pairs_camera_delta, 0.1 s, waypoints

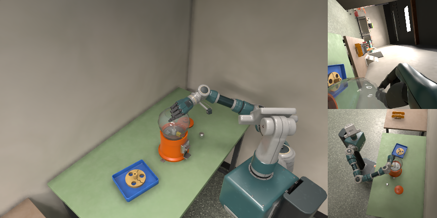R 36 54 1188, -76 57 30, -26 16 -95, 0, tips 16 39 124, 17 52 125, 7 45 62, -10 43 56, -22 42 51. Base. Camera 1910, -1 -79 -61

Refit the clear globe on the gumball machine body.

position x=+0 y=+8 z=+6 rotation rx=+1.4 ry=+0.4 rz=-0.3 thumb thumb_x=-4 thumb_y=+22 thumb_z=-10 index index_x=+4 index_y=-22 index_z=-11 middle middle_x=+0 middle_y=+0 middle_z=+0 ring ring_x=+1 ring_y=-1 ring_z=+0 little little_x=+1 little_y=-1 little_z=+0 | base forward=+0 left=+0 turn_left=+0.0
